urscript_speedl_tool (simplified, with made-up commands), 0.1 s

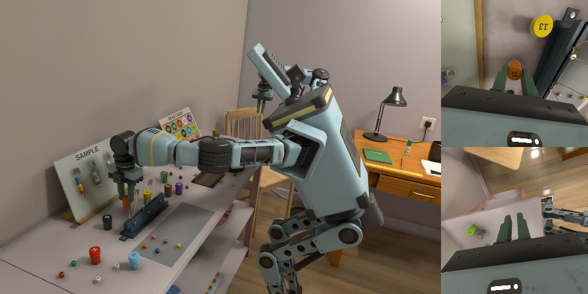R 272 494 1801, 0 100 1, 92 0 -39, 13. L -280 620 980, 0 100 0, 91 0 -41, 28. Base. Camera 677, 3 38 93, 100 -8 0

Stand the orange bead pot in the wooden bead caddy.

right: speedl(in_tool([0.000, 0.000, 0.000, 0.00, 0.00, 0.00]), a=5)
right: rq_move(225)
left: speedl(in_tool([0.128, 0.017, -0.156, 0.02, 0.00, 0.08]), a=5)
left: rq_move(203)
set_base([0.000, 0.000, 0.00])
